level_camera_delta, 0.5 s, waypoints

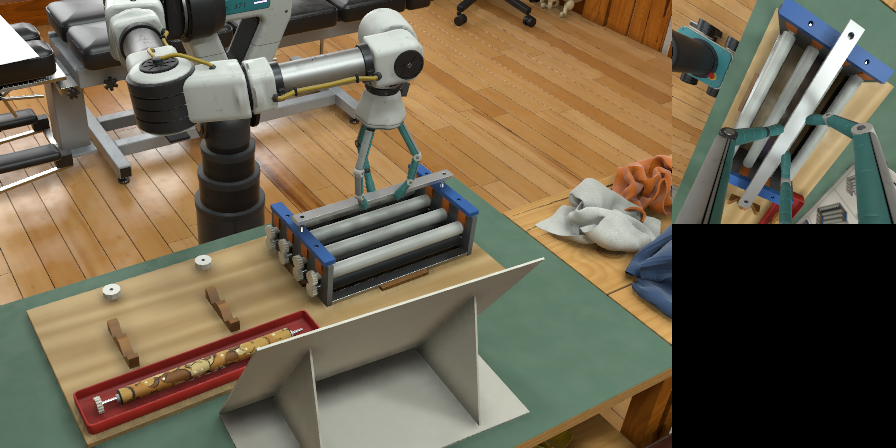R 100 826 1262, 0 100 0, 51 0 -86, 45, tips 0 -6 199, 33 22 200, -33 23 199. Base. Camera 958, 2 58 81, 100 -4 0

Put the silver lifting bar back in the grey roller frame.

R500513500500500500485t500527488i487479495m512479496 B500500500
